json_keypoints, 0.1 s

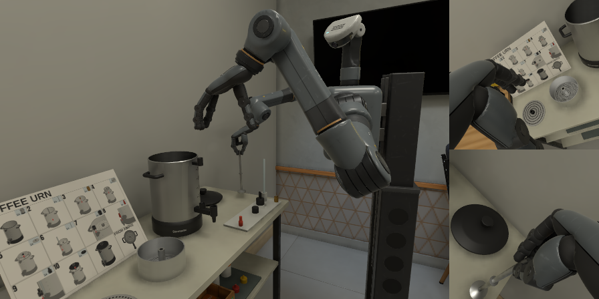R 519 -195 234, 1 0 -100, 100 -2 1, 2, tips 17 37 123, 24 55 125, 6 55 124, -13 41 62. L 342 501 458, 0 0 -100, -100 0 0, 96, tips 17 13 122, 29 -106 123, 6 -107 125, -18 -107 121. Base. Camera 116 1163 539, 33 -92 -20, -94 -33 -3
{"right": {"points": [518.2, -194.5, 353.8, 508.4, -194.6, 233.7, 530.2, -195.0, 233.9], "thumb": [16.9, 36.7, 123.2], "index": [24.2, 55.0, 124.7], "middle": [5.6, 54.9, 124.2], "ring": [-13.3, 41.2, 62.0]}, "left": {"points": [342.3, 501.0, 577.5, 284.3, 501.0, 457.5, 400.3, 500.9, 457.5], "thumb": [16.9, 12.7, 121.9], "index": [29.1, -106.0, 123.5], "middle": [5.6, -107.0, 124.6], "ring": [-18.0, -107.0, 121.0]}, "base": [0.0, 0.0, 0.000]}

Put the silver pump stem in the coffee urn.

{"right": {"points": [523.6, -173.0, 398.7, 514.6, -173.2, 278.6, 534.6, -173.6, 278.7], "thumb": [16.9, 40.6, 121.9], "index": [24.2, 52.4, 124.1], "middle": [5.6, 52.9, 123.4], "ring": [-13.3, 41.1, 61.0]}, "left": {"points": [342.0, 501.5, 577.4, 284.1, 501.5, 457.3, 400.1, 501.4, 457.4]}, "base": [-0.1, 0.0, 0.000]}
